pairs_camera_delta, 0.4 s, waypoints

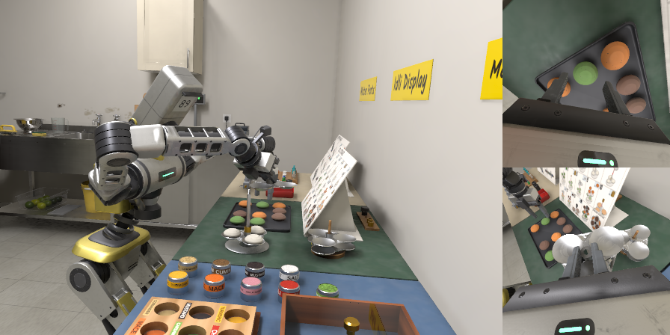R 54 30 1126, 45 46 76, 82 13 -56, 20. L 50 111 1563, -4 98 17, 66 16 -74, 66. Base. Camera 441, 4 -98 -17

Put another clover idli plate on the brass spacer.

R: position x=-59 y=-3 z=+7 rotation rx=-0.2 ry=+1.0 rz=+0.5 grip=-20 | L: position x=+0 y=+0 z=+0 | base forward=+0 left=+0 turn_left=+0.0
